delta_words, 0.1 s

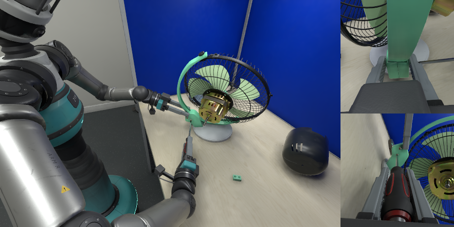R 54 444 424, 15 3 99, 36 -93 -3, 30. L 65 416 598, 92 35 -16, -17 0 -99, 38. Camera 507, -2 58 81, 100 3 0

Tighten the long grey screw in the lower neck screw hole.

R right 1 away 3 tipright 3 close 30 L left 1 near 3 cw 1 close 12
